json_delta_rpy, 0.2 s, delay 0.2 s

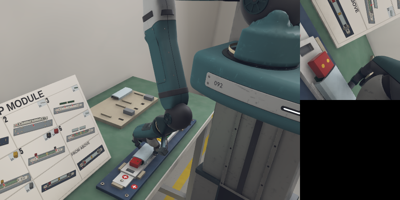R -27 -315 43, -37 -9 -92, 21 -98 1, 27, tips 15 17 124, 16 75 125, 6 45 63. Base. Camera 599 177 606, -71 -56 -43, -65 75 9

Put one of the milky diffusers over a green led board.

{"arm": {"grip": 0.32, "thumb": {"thumb_x": -1.0, "thumb_y": -12.0, "thumb_z": 1.3}, "index": {"index_x": -0.6, "index_y": 12.2, "index_z": 1.8}}}
